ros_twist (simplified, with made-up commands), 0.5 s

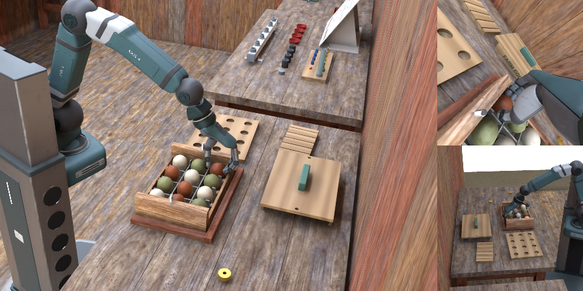R 226 -481 58, -15 3 -99, 47 -88 -9, 35, tips 16 20 125, 21 71 126, 4 68 125. Base. Camera -700 -1158 858, 68 50 -54, 62 -78 6

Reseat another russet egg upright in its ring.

twist: {linear: {x: 0.000, y: 0.000, z: 0.002}, angular: {x: 0.00, y: 0.01, z: 0.00}}
gripper: {position: 0.042}
thumb: {thumb_x: 0.000, thumb_y: -0.001, thumb_z: 0.000}
index: {index_x: 0.000, index_y: 0.003, index_z: 0.000}
middle: {middle_x: 0.000, middle_y: 0.010, middle_z: 0.000}
cmd_vel: {linear: {x: 0.000, y: 0.000}, angular: {z: 0.000}}
